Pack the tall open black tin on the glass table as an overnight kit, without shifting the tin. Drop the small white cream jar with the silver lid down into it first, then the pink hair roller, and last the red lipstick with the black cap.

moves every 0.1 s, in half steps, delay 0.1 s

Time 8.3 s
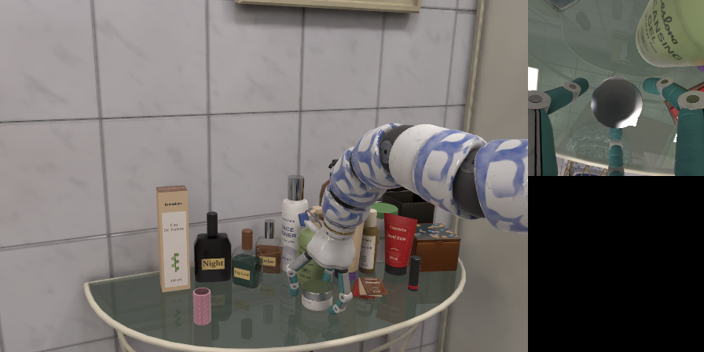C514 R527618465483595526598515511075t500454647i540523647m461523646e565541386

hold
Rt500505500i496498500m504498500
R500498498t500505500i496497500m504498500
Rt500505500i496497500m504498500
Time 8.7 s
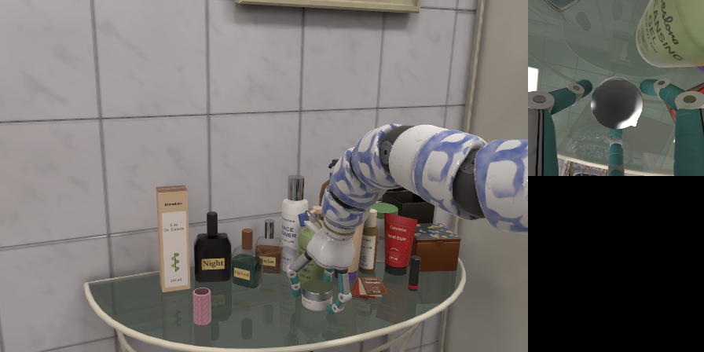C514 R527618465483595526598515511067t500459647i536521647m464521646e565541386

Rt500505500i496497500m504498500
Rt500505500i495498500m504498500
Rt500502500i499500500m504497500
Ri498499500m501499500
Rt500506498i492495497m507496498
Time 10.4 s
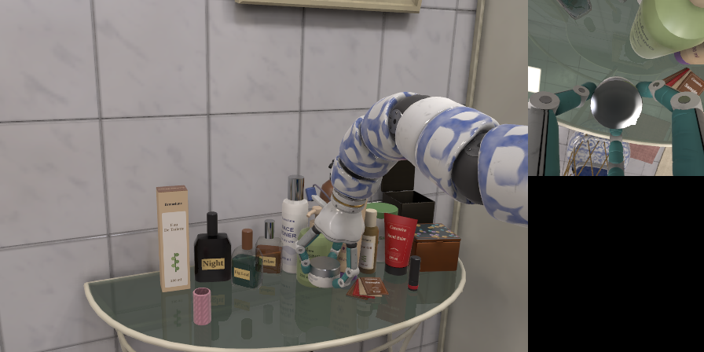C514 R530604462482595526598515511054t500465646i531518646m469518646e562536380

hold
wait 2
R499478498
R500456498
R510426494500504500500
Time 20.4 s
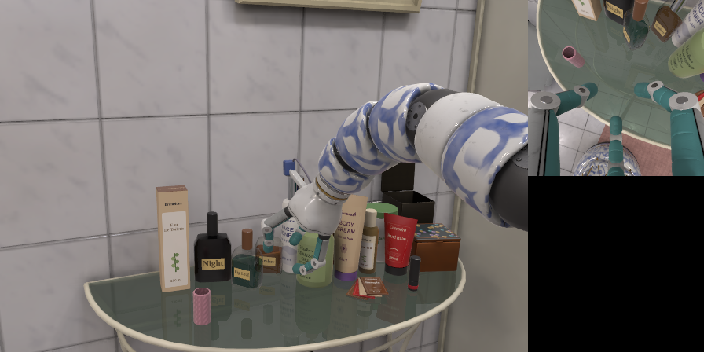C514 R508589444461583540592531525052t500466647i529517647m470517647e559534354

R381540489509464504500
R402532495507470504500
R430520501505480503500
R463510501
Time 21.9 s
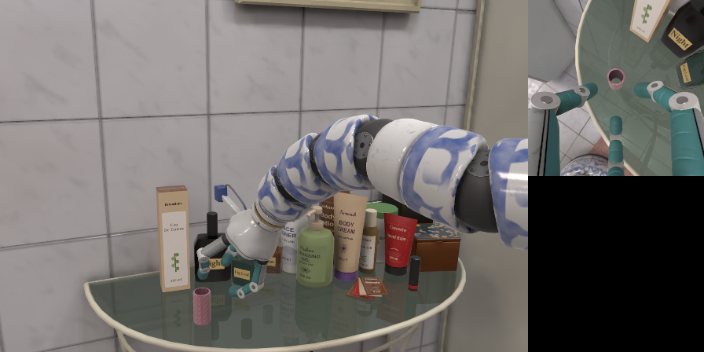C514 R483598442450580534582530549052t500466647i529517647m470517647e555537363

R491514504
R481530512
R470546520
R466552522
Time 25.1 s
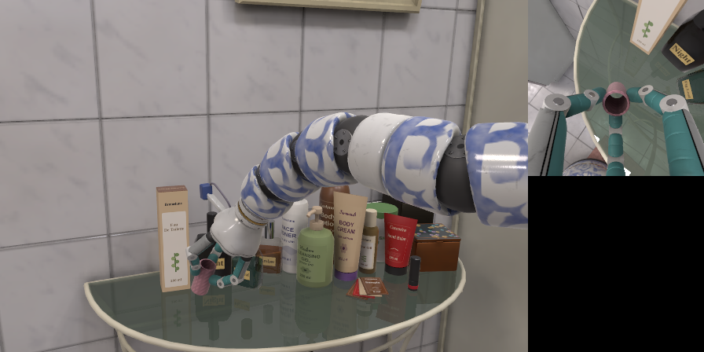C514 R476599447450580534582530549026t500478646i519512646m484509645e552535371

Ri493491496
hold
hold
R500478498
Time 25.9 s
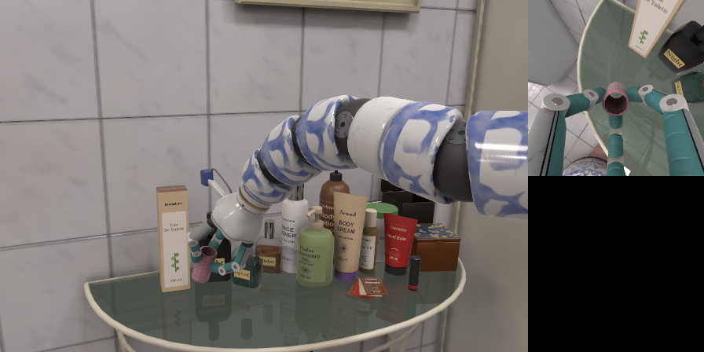C514 R477590447450580534582530549026t500478646i520512646m484509645e551531370

R586414538497516497500t500509496i491489494m504499499e504464491
R604428552497518497500t500510496i490488494m506498498e516490510
R609434560497518497500i489488494m507498498e521498524
R609438566499520496500i489488493
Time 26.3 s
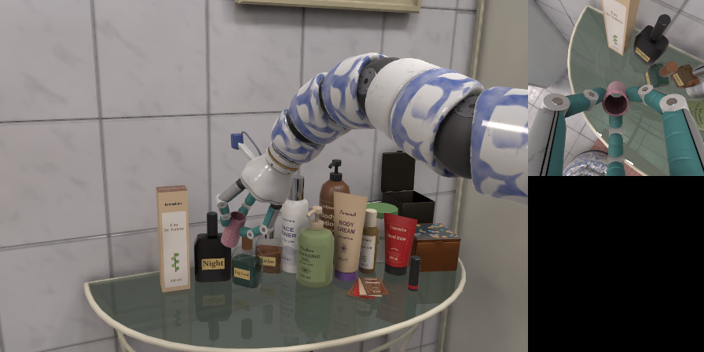C514 R491577454454581536586530541026t500478646i520511646m484509645e551525368

R608442572499520496500m506499498
R609448574499520498500
R608454578499520498500
R610458581498520500500
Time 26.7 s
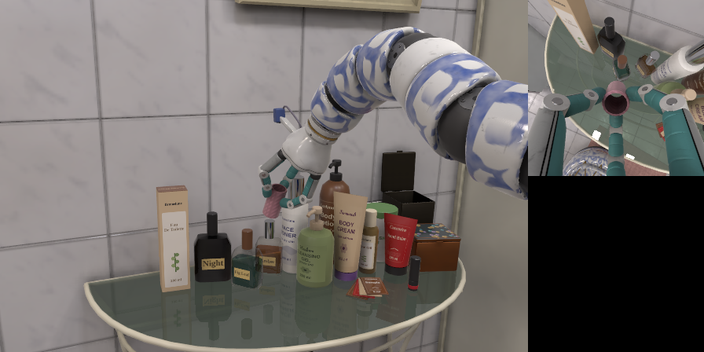C514 R510567466459582540590530531026t500478646i520511646m485509645e555523374

R610460581500520500500t501509496i490490494m502500499
R609462583500520500500t501507497i492492496m500501500
R607466584500520498500i491491495
R606468588500520498500
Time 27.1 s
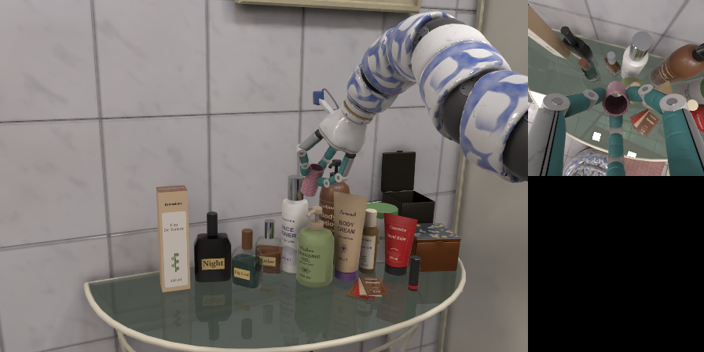C514 R528561481464582544593530520026t500478646i520511646m484510645e559520384

R604470589500520498500
R603472591500520498500
R603474591500520498500
R601478593499518498500
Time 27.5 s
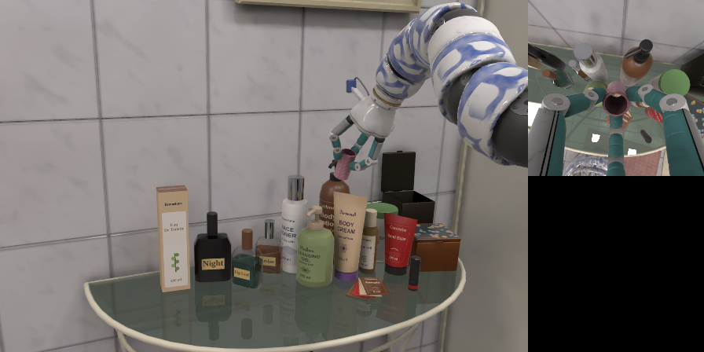C514 R546556496470582548595529509026t500478646i520511646m483510645e565518397

R601484593497518497500e558492599
R600486595495520497500e563492604
R602490597495520497500
R599494599493520496500t501508497i490490495m503499499
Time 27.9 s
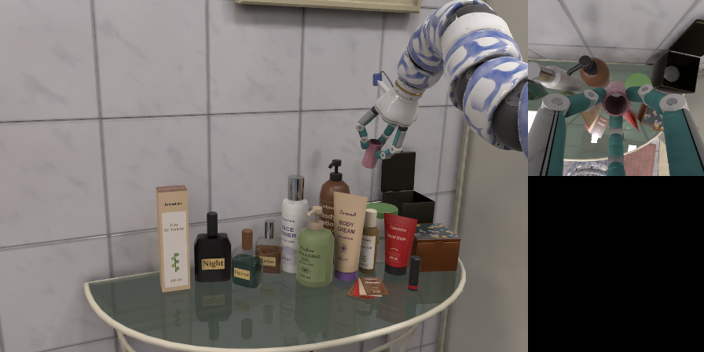C514 R564554513477584549596528498026t500478646i520511646m483510645e574517413

R595502598491518496500t501509496i489489493m504498498
R595504601491518496500t501510496i488489493m506497498
R592512603491518496500t501510496
R588522602493520496500t501510496m505498498
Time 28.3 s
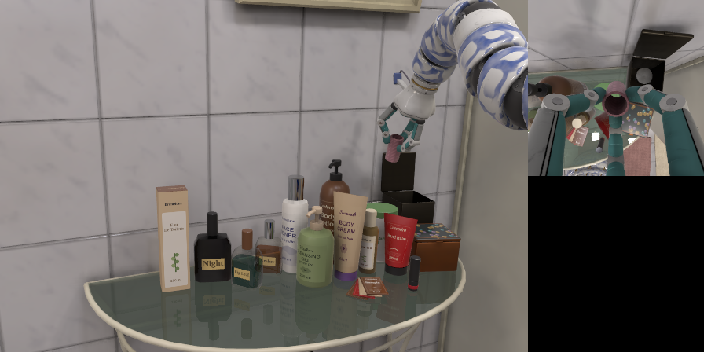C514 R580555530485587547596524486026t500478646i519511645m484509645e587513431

R583532599495518497500t501510496
R563558577497514497500
R542578554498510500500
R520582526
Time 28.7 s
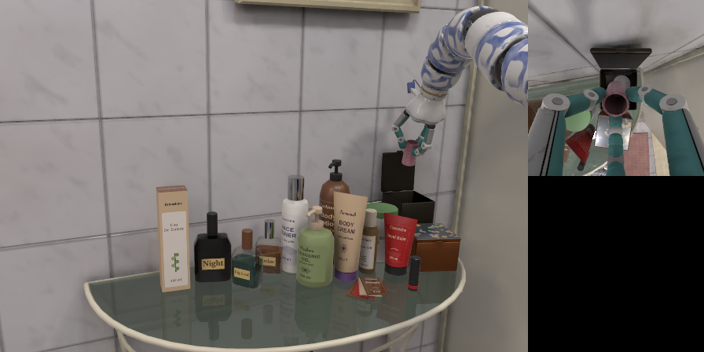C514 R594562546492590544595521475026t500478646i519511645m484509645e603509448

R508568508
R498540500
R497518497t501509496i490489494m502500499
Rt501507497i492491495m500501500
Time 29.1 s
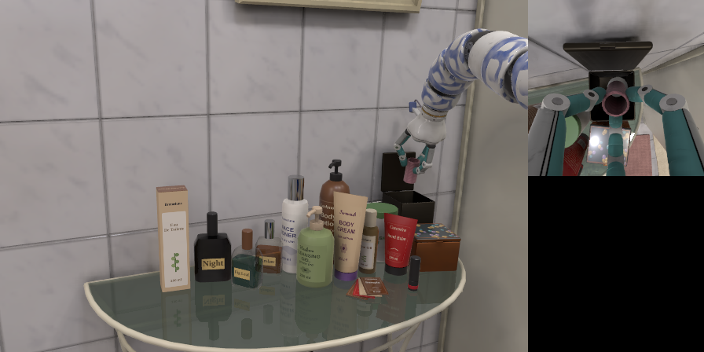C514 R596573549492589544594521474026t500478646i519511645m484509645e609513451

hold
Rm501500500
hold
hold
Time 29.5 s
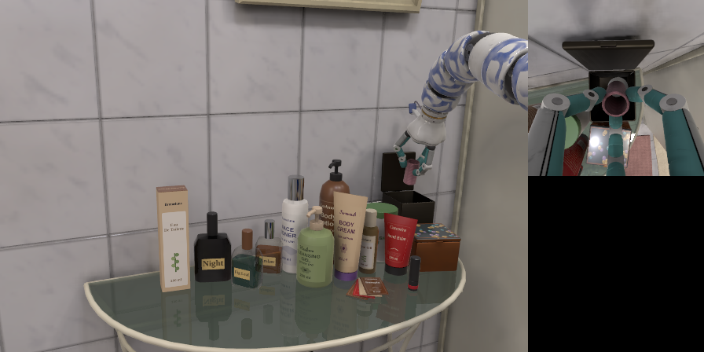C514 R596573549492589544594522474026t500478646i519511645m483509646e609514451

hold
R497498495
R495496495
hold
hold
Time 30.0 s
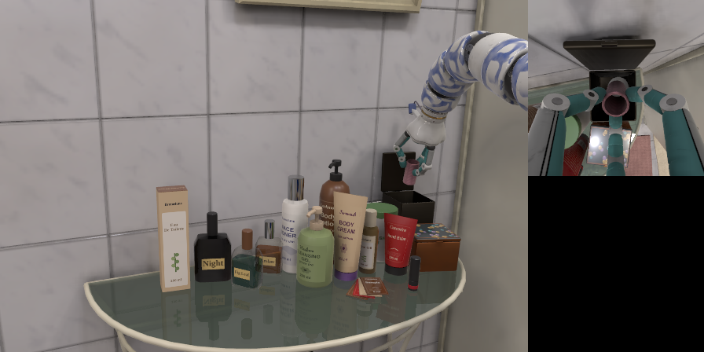C514 R595573548492589544594522474026t500478645i519511645m483509646e609514451

hold
hold
R496512507e520484517
R492526517e535474527
R492538523t501508497m503500499
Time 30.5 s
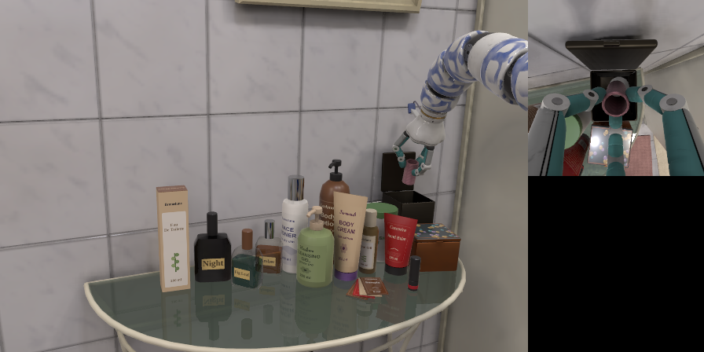C514 R595574548492589544594522474026t500478646i519511645m483509646e609514451

R490542522t501509497i490490495m504499499
R494546515t501510496i489489494m506498498
R496544509t501510496
R498542501t501510496i488489493
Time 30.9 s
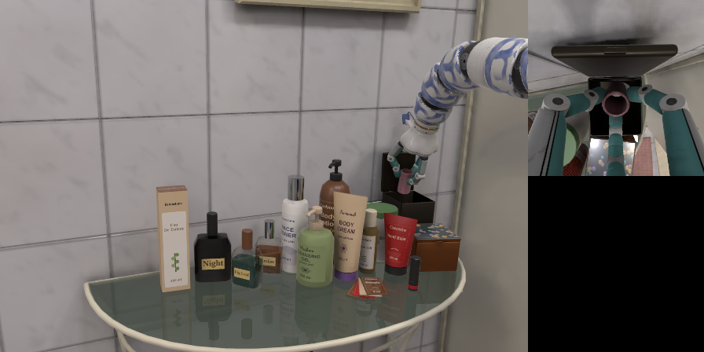C514 R594581552492589544594521474026t500478646i519511646m483509646e614511457

R500542500t501507497i492491495m501500499
R500540498m501500500
R499536496
R497524497
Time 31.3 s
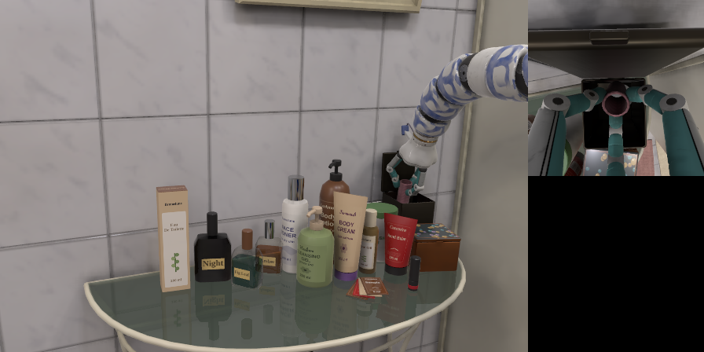C514 R594589553492589544594521474026t500478646i519511645m483509645e617512459

Rt500505498i494493497
R500500498t500502499i498498499m501500500
Rt500499500i501501500m499501500
Rt500497500i503501500m497502500
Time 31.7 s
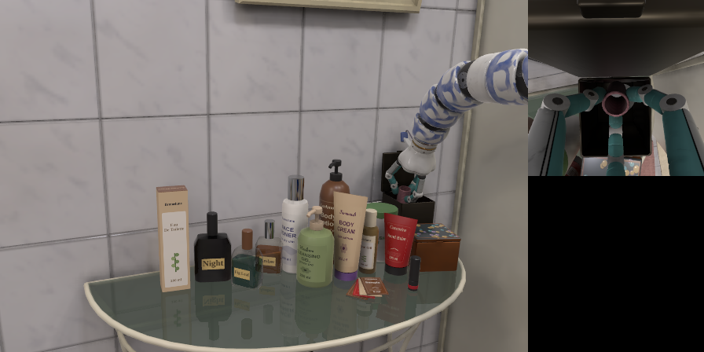C514 R593592553492589544594522474027t500478646i520511646m483509646e617513459

Rt500496500i504502500m496503500
Ri503501500
Rt500497500m495503500
Ri501501500
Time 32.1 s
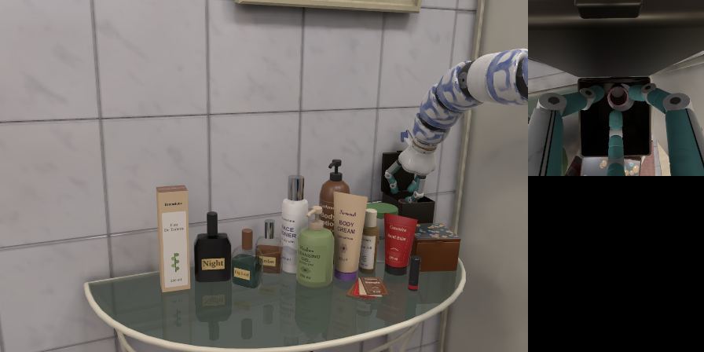C514 R594592553492589544594522474035t500474646i523513646m479512646e617513459

Rt500498501m497502501
Ri501501501
hold
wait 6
R501476496
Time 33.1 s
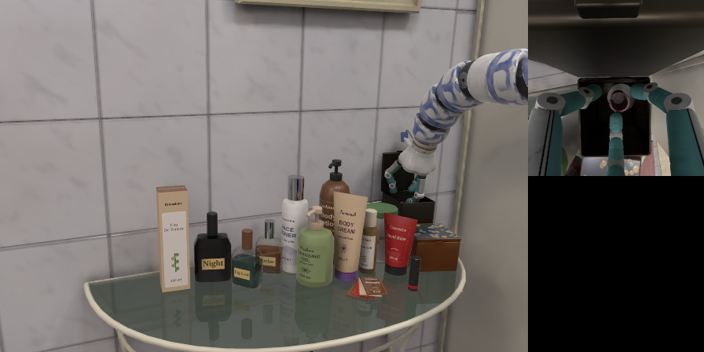C514 R594592553492589544594522474042t500471647i525514647m475514647e617513459

R502458490
R504452476e491500469
R503460462502498500500e484512455
R505468454
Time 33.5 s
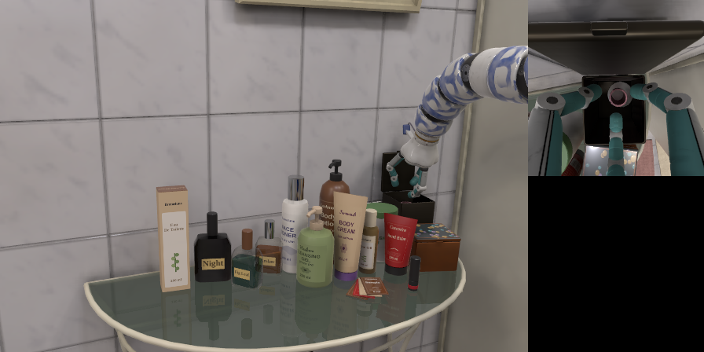C514 R594587551492589544594522474042t500471647i525514647m475514647e616513456

R506466452502498500500
R504470451504498501500t500499500i501501500m499500500
R503476445504498501500e446528435
R500480442506498501500e439532429
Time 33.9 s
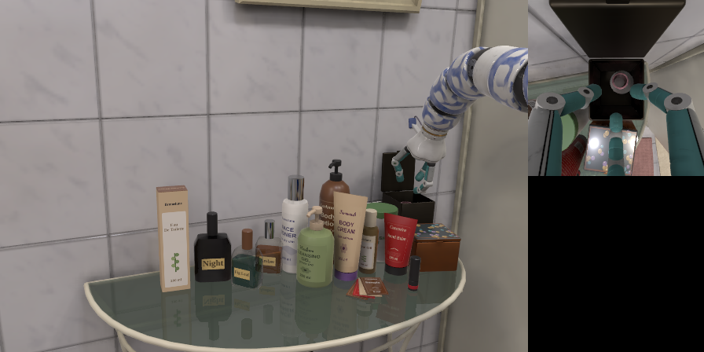C514 R595581543490588546594523476042t500471647i525515647m475514647e611516446

R492486438506498501500
R492486438508498500500
R491490430508496500500
R489488421510496500500
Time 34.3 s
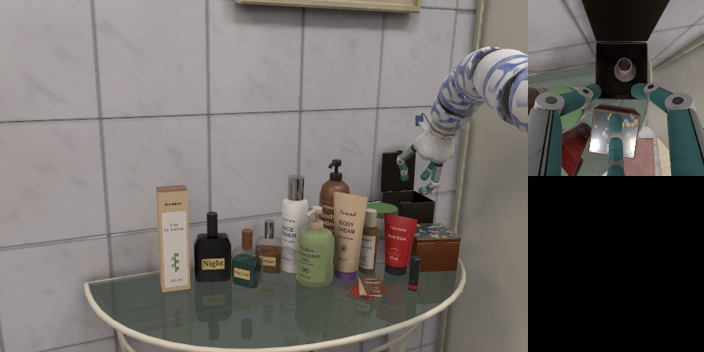C514 R595579534488586549594526478043t500470647i526515647m474515647e601520434

R483492409510496500500
R482494397510496500500
R478498379508494500500e429512386
R475508366504492501500
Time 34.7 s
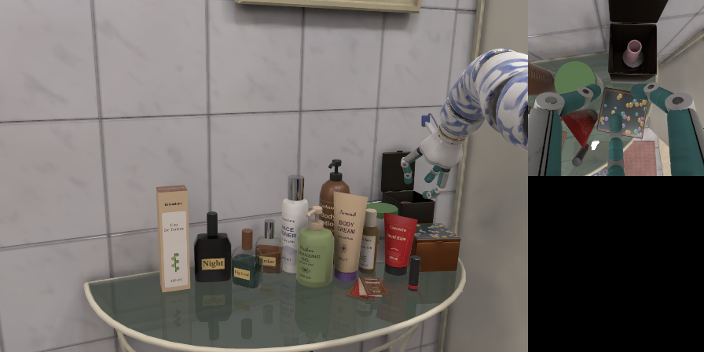C514 R592577519485583554594528482043t500470647i526515647m474515647e589522418

R473516359500492498500
R471526359497492497500
R472536363495492497500
R472550370495492497500e474528389
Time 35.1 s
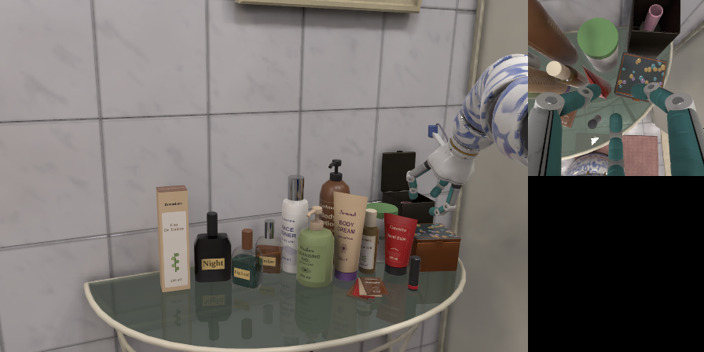C514 R589580495483583553595528487043t500470647i526515647m474515647e579523397

R472560380e497566386
R477560402499494498500e515580399
R481552425500494498500
R491536454
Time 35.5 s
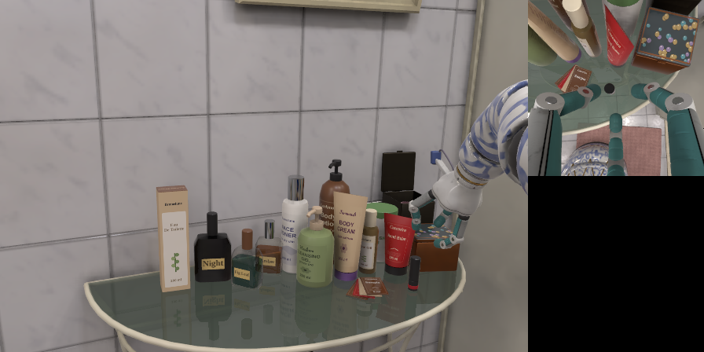C514 R585591476482584551596527490043t500470647i526515647m474514647e577531378

R493518478
hold
hold
hold
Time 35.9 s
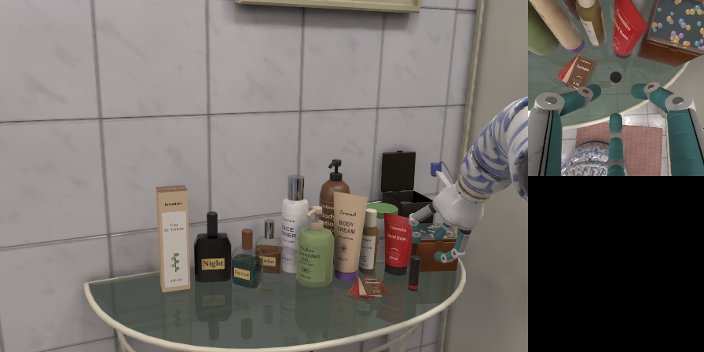C514 R584594472481584551596527491043t500470647i526515647m474515647e578535372

hold
R497514505
R492532517
R489548526
R486556532
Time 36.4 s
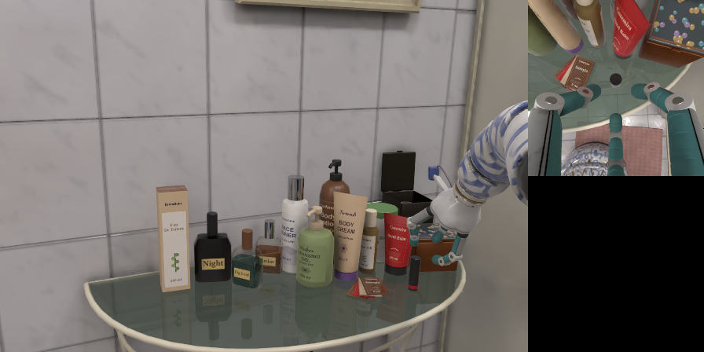C514 R583597474481584551596527491043t500470647i526515647m474515647e578536373

R485554529500498502500
R489546526
R488538522
R491532518
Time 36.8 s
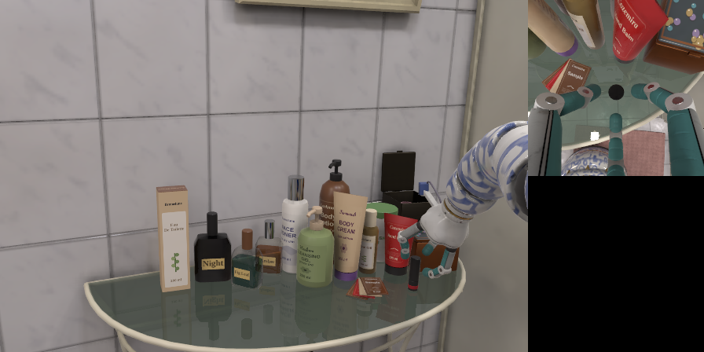C514 R581607479481584551596527491043t500470647i526515647m474514647e580541378

R495520511
hold
hold
Rt500505500i495497500m505497500
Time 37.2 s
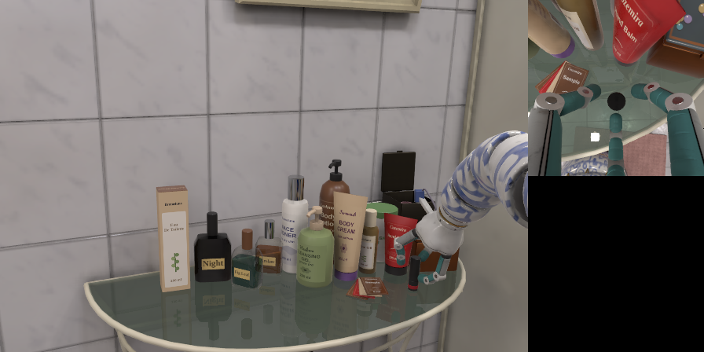C514 R580610481480584551596528491043t500470647i526515647m474515647e581543381

hold
Rt500505500i495497500m505497500
Rt500505500i495497500m505497500
Rt500505500i495497500m505497500
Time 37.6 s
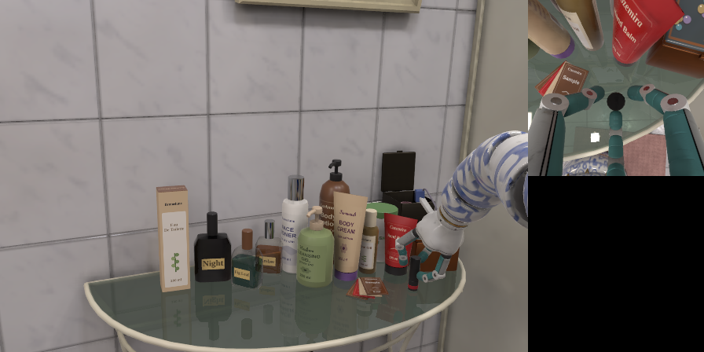C514 R580610482480584551596528491032t500476647i521512647m479512647e581543381

Rt500505500i495497500m505497500
Rt500505500i495497500m505497500
Rt500505500i495497500m505497500
Rt500502499i497498498m503498498
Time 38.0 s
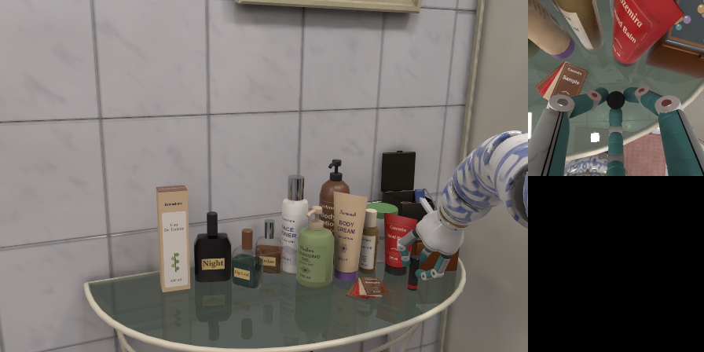C514 R580610482480584551596528491022t500481647i516510648m484509648e581543381

Rt500506497i492495495m508496495
Rt500510495i487492492m513493492
Rt500511494i486492492m514493492
R499496498t500510495m512493494
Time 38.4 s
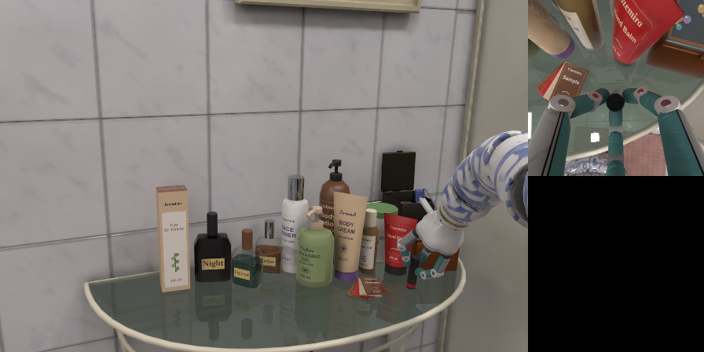C514 R580610482480584551596528491018t500483646i515509646m486508646e581543381

R499482496
R502466492
R503444488i487491493
R502430484
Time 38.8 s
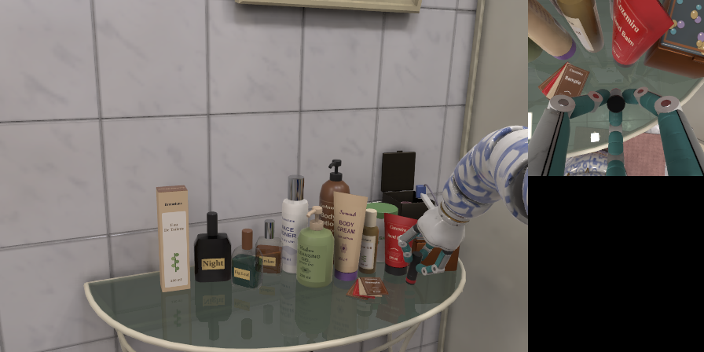C514 R580607481480584551596528492017t500483646i515509646m486507646e581542380

R504432484
R503444488
R499466494
hold
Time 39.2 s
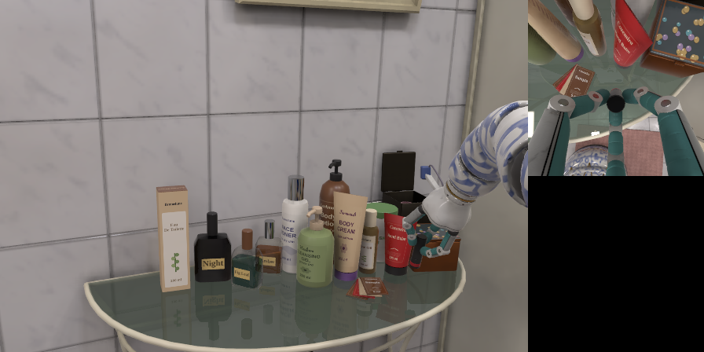C514 R581597479480584551596528492017t500483646i515509646m486507646e578537379

hold
hold
hold
R505480495500502500500
R512460495
